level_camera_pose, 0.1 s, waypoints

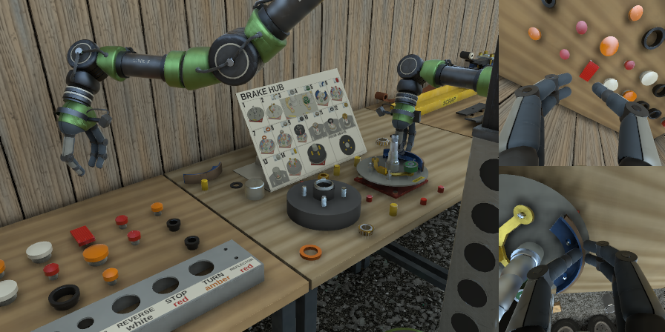R 437 544 1226, 12 99 12, 61 -17 78, 1, tips 0 -9 144, 12 10 146, -12 10 146. L -391 416 923, 0 100 0, -41 0 -91, 30, tips 0 24 145, 12 -23 147, -12 -23 147. Base. Camera 618, -2 43 90, 100 5 0
R609636557512599512561483578001t500500500i500500500m500500500 L402604481500600500459500409030t500500500i500500500m500500500 B500500500

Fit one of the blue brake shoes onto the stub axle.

R609636557511599512561484577006t500498500i500504500m500504500 L402604481500600500458500409031t500499500 B500501500
